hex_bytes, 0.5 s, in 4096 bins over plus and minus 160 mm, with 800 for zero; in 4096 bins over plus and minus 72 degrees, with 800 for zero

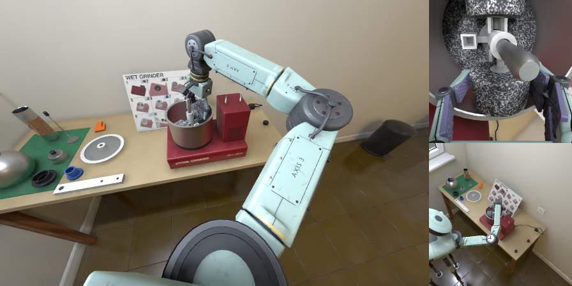R -70 354 521, -12 98 12, -73 -17 66, 79. Base. Head 8 47. Camera 1344, 0 73 68, 100 0 0

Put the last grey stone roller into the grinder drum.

7FC7E6893800800800702800800800800800
